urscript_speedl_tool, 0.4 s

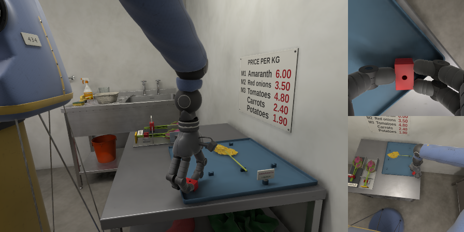R 30 345 521, -2 100 -3, -64 -4 -77, 22, tips 0 -25 158, 15 18 160, -15 21 160. Base. Camera 368, -1 23 97, 100 6 0

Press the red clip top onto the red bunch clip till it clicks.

speedl(in_tool([-0.024, -0.005, -0.157, 0.01, -0.02, 0.07]), a=5)
rq_move(243)
set_thumb([0.000, 0.000, 0.000])
set_index([0.000, 0.000, 0.000])
set_middle([0.000, 0.000, 0.000])
set_base([0.000, 0.000, 0.000])
